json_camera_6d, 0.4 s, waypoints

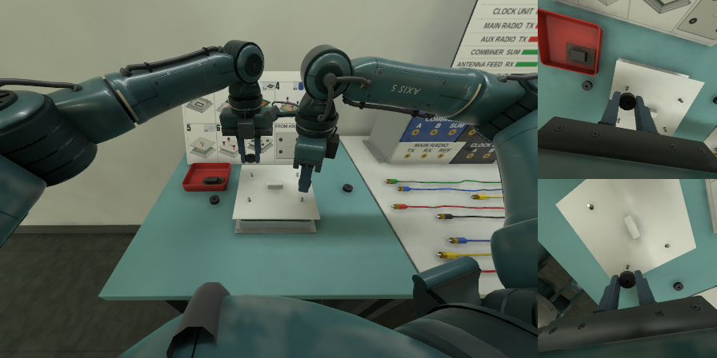R 79 5 393, 1 74 67, 28 -64 71, 27. L -47 -56 463, 0 74 67, 100 -1 1, 25. Base. Head -16 42. Camera 1194, 0 -74 -67
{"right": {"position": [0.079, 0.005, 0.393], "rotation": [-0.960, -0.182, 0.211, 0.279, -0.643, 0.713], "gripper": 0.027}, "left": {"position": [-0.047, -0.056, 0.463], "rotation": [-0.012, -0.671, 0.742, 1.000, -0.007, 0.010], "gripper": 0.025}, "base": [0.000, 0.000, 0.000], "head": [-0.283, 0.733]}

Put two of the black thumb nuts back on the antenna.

{"right": {"position": [0.079, 0.011, 0.399], "rotation": [-0.960, -0.182, 0.211, 0.279, -0.643, 0.713], "gripper": 0.020}, "left": {"position": [-0.048, -0.049, 0.470], "rotation": [-0.012, -0.672, 0.741, 1.000, -0.007, 0.010], "gripper": 0.020}, "base": [0.000, 0.000, 0.000], "head": [-0.280, 0.733]}
